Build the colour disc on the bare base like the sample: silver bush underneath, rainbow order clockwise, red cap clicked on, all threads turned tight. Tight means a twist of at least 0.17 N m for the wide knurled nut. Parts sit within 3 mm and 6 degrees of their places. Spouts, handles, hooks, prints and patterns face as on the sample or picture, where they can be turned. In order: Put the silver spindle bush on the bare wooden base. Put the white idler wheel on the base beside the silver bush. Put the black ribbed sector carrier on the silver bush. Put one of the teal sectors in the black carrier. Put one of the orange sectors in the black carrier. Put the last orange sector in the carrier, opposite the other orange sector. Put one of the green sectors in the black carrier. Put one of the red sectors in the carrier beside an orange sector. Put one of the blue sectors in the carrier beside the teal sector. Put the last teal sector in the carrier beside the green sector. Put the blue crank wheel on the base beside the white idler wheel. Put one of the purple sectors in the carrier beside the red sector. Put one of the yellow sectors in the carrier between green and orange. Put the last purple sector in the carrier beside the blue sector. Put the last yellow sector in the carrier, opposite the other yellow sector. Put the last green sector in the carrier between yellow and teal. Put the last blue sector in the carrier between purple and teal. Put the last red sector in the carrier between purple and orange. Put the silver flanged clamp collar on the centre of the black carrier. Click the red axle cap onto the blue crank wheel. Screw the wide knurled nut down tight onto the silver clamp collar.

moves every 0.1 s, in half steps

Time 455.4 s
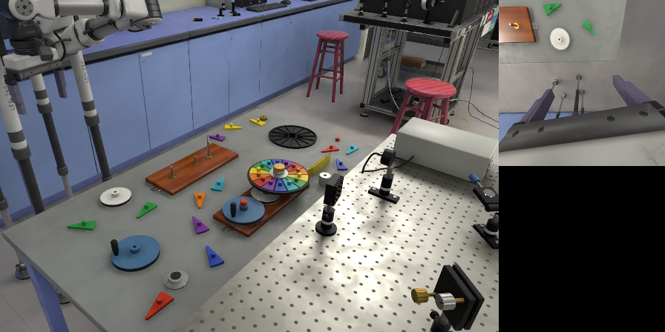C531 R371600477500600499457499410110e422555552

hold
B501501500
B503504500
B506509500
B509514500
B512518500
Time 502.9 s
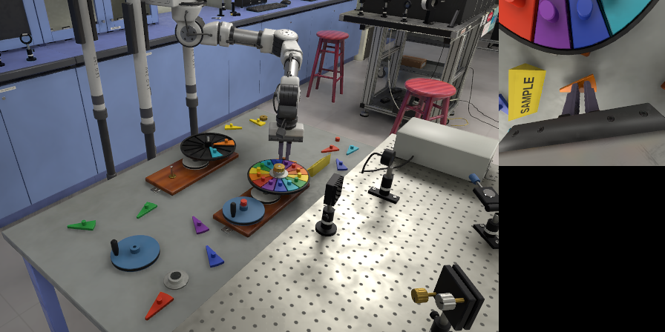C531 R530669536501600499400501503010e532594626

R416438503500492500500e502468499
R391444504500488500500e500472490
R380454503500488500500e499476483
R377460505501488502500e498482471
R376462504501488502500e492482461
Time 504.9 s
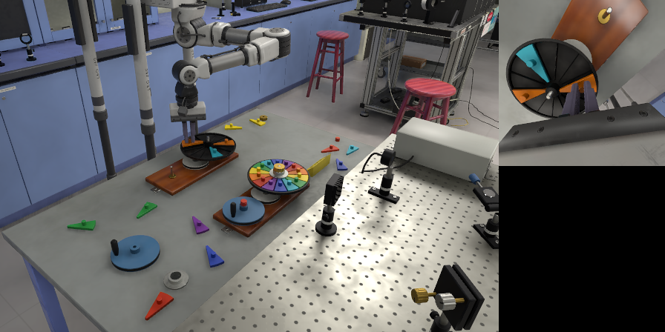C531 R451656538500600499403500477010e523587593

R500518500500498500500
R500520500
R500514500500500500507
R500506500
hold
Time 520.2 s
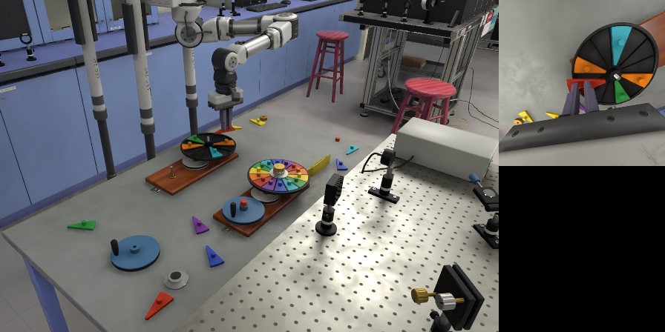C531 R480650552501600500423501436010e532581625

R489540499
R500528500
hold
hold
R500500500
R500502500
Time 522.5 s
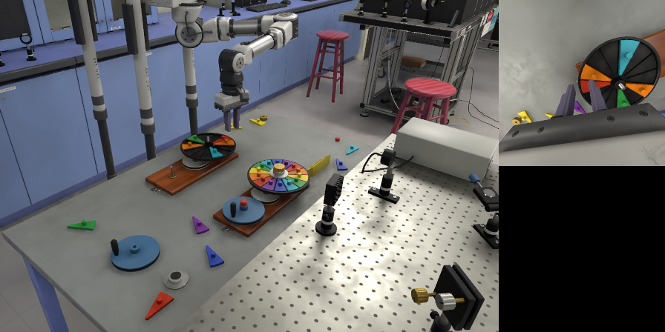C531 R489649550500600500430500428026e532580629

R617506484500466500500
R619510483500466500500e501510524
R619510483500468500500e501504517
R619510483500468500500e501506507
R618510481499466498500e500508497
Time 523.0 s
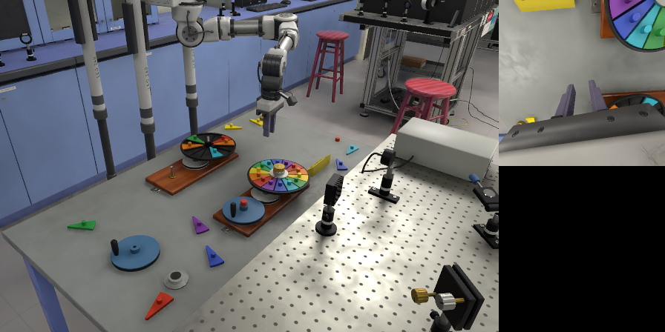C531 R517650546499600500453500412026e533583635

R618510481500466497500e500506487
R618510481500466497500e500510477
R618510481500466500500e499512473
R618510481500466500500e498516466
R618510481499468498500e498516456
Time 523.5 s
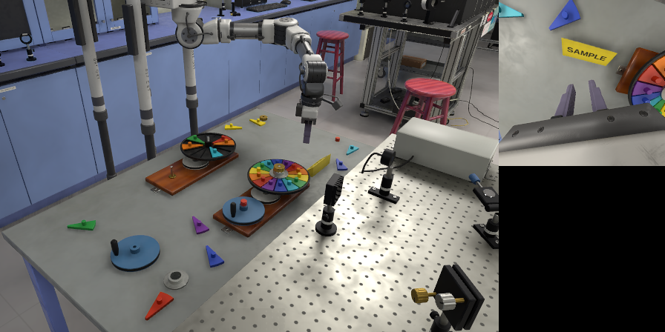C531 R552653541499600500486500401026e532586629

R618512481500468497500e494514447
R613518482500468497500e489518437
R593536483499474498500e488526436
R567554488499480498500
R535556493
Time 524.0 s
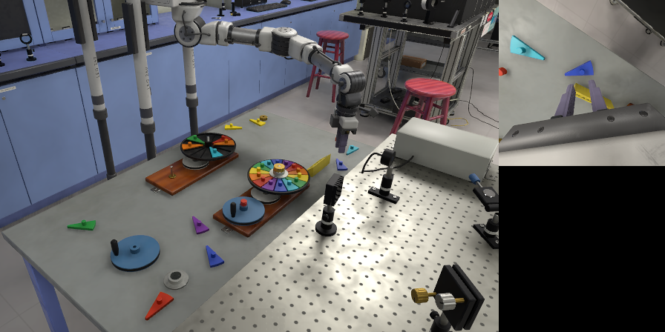C531 R577659538499600499510500400026e530592614

R511546494
R499526496
hold
R500500500
hold
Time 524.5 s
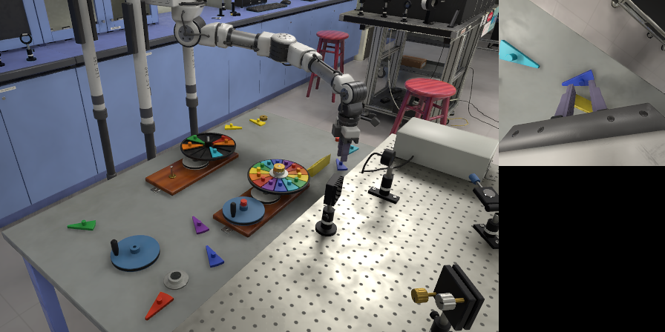C531 R580667537500600499512499401026e529596612

R500498500
R500488500
R500482500
R500502500
R499530498
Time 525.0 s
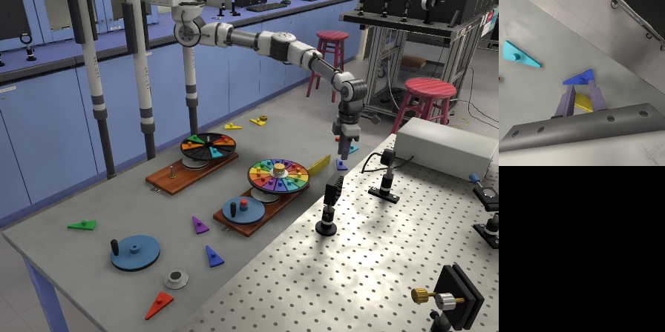C531 R580666537500600499512499401026e529595612

R499538498
R500526500
R501516502
R500510500
R500508500
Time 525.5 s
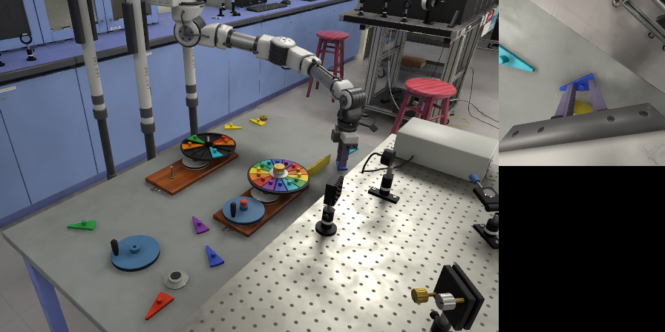C531 R580672537500600499512499401026e529599611

R500506500
R500504500
R500502500
R500500500500500500482
hold
R500500500
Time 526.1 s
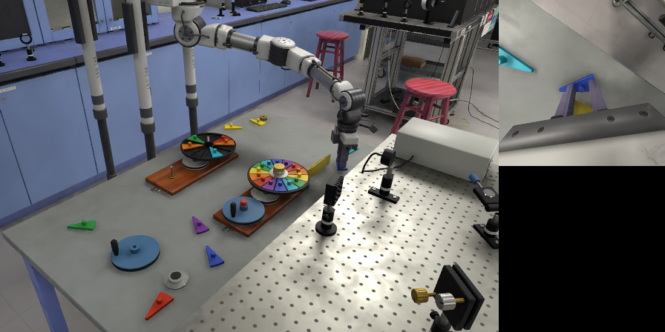C531 R580673537500600499512499401026e529599611

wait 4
R500500500500500500497
hold
hold
R500480500e502482506
R500454500e505468509
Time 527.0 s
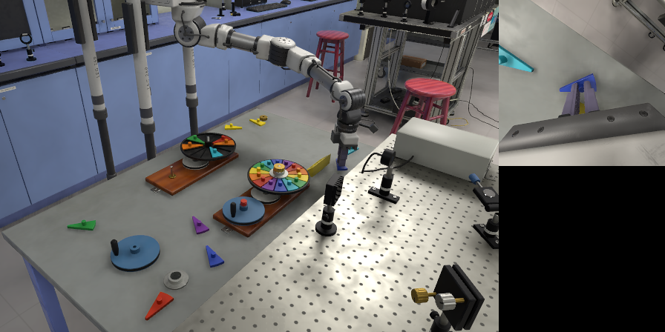C531 R580672537500600499512499401010e529598611

R497424500e507458512
R486410498e508452517
R451424496e510454535
R414446494
R389470491500502500500
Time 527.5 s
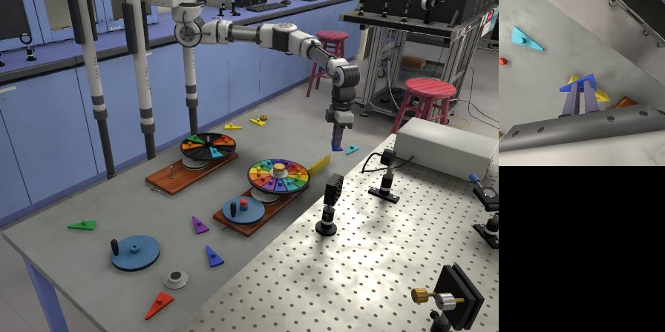C531 R573654536500600499512499401010e531587619

R379482488500504500500e505480532
R373490488501504502500e502482519
R372490489e501490512
R370490487500502503500e500488500
R372492489498504501500
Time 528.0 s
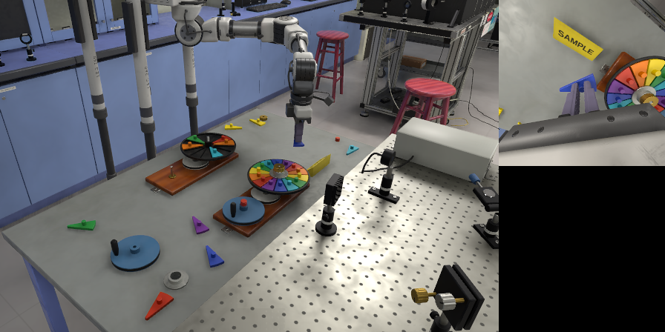C531 R540649533501600500510500400010e532582624

R373492488501504502500
R375488487501504502500e495492471
R373490488e493488465
R373488488500502500500e491486459
R375490489500504500500e488488453
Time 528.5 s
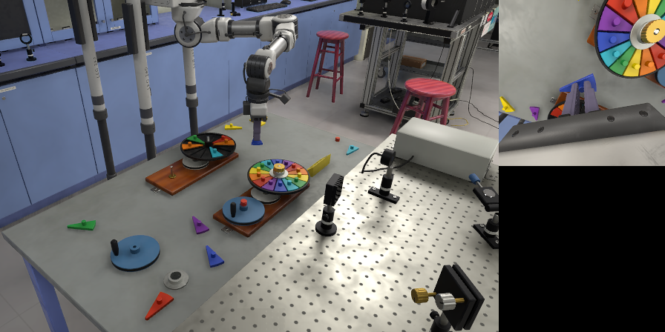C531 R503647530501600500507500400010e530580616

R375490489e485492446
R375490489500504503500e479498435
R379496488e476496435
R399518491
R424540494500502500500
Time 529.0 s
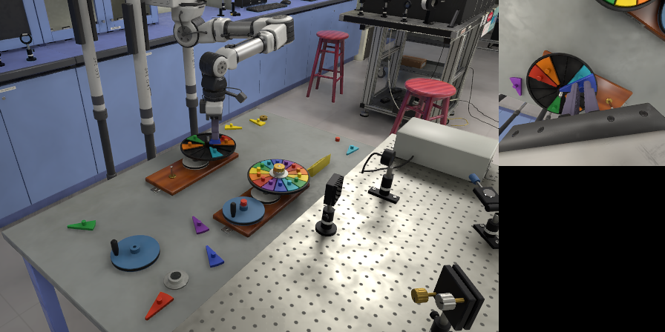C531 R471646527500600500504500400010e525579600

R459550497
R486546498
R500528500
hold
hold
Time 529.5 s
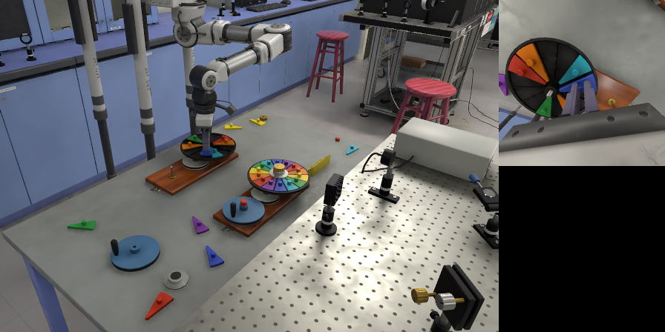C531 R466655526500600500503500400010e524584596

R500500500
R500502500
R500510500
R500518500
R500518500500502500500
R500514500500502500506
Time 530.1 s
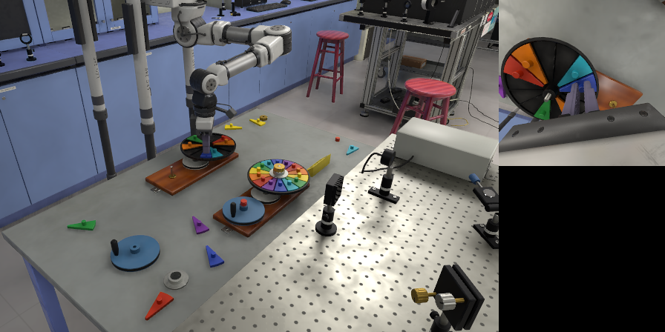C531 R466658526500600500503500400010e524586596

hold
hold
hold
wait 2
R500482500e500484500
R503464500500500500510e501474504
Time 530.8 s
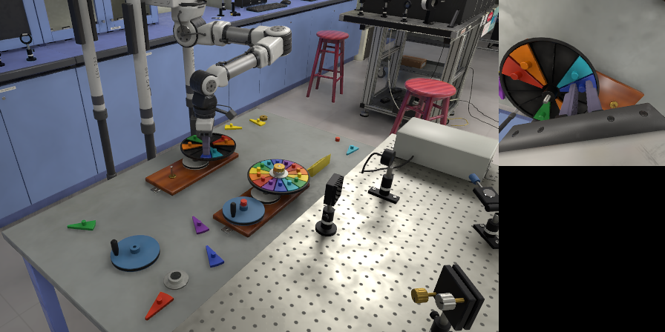C531 R466658526500600500502500400016e524585596

R519458505500504500500
R544468514500510500500
R576482522500516500500
R599502532500520500500
R611512535500524500500e526504581
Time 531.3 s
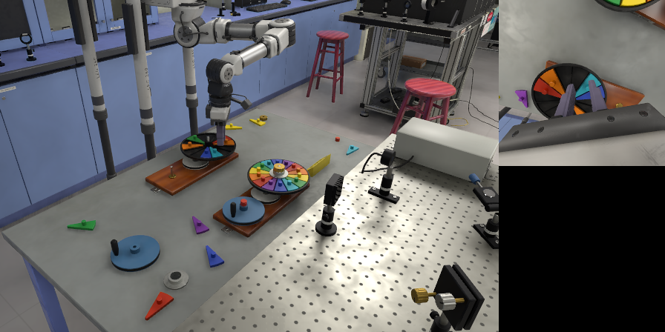C531 R481651531500600499492499400026e528582608

R616514534500524500500e522498582
R614512535500524500500
R614512535500526500500
R614512535502526499500
R614514535502524499500e505506555
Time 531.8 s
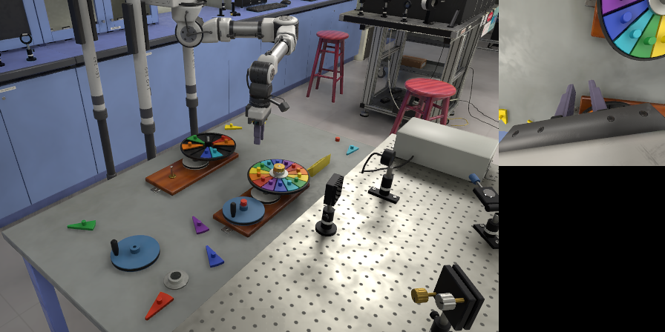C531 R512655540500600500469500405026e532583628

R614514535500524500500e502502552
R616512534500526500500e501502543
R614512535500526500500
R614512535499524498500
R614512535500524497500
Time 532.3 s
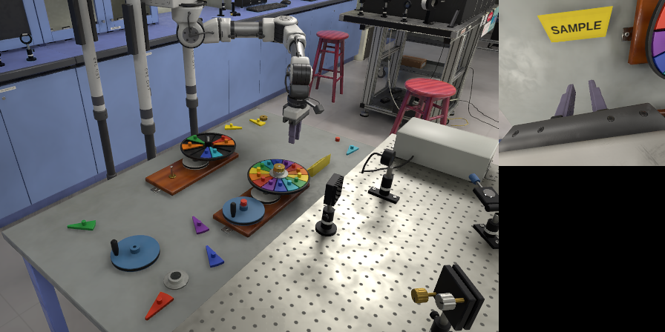C531 R542658550499600499449499414026e533586640

R616512534502526499500e500510513
R613512533500526500500e501508504
R614512535499526498500e500508497
R614514535500524497500
R614512532502524499500
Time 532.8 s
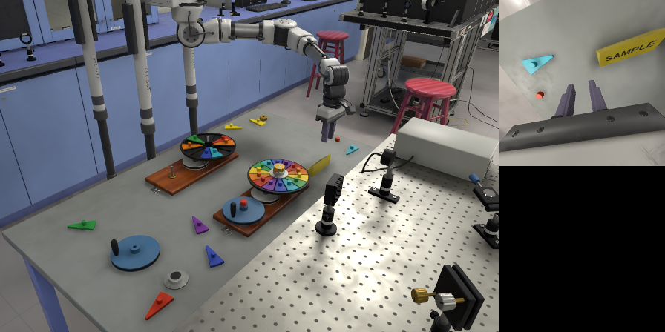C531 R570661559500600499432499427026e533589640

R609514531500524500500
R600516530499522498500
R572522520500516497500
R540526509500510497500e497510474
R517518502
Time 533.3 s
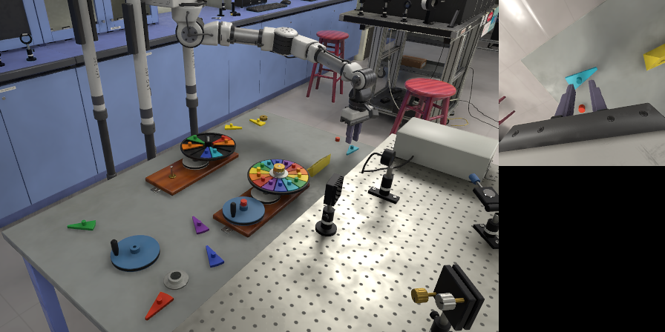C531 R595666566500600500419500441026e532594631

hold
R499500498500500500500
R500500500
hold
R500498500
R500488500
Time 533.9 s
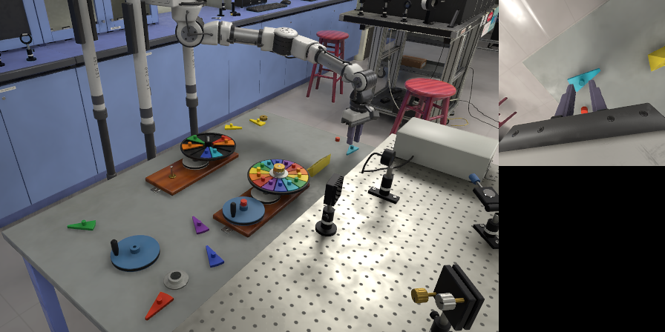C531 R595667567500600499419500441026e532594631

R500482500
R500502500
R499528498
R500536497
R500526500
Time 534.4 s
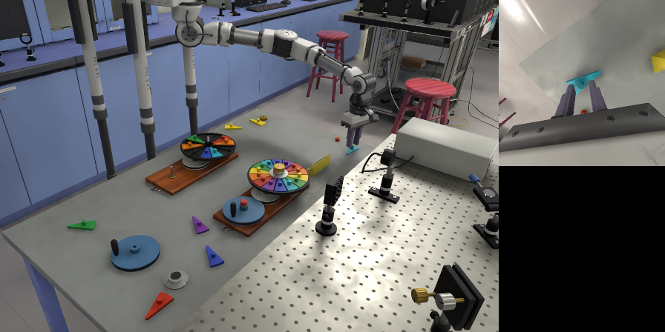C531 R596670566500600499419500441026e532596630

R501516502
R500510500
R500508500
R500508500
hold
